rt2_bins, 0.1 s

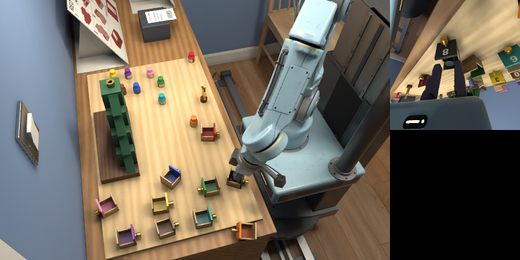R 319 198 871, 18 -13 -98, 56 83 -1, 26. Camera 552 618 1678, -16 -59 -79, -97 25 0

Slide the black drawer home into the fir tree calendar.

0 123 132 126 121 117 126 164
